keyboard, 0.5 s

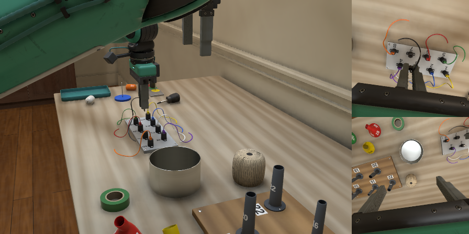R 39 143 749, 0 100 0, -25 0 97, 110. L -94 355 985, 0 100 0, -35 0 94, 9. Camera 473, 0 37 93, 100 1 0

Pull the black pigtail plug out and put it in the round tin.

R> d24 s95 L> d31 r64 s66 x9
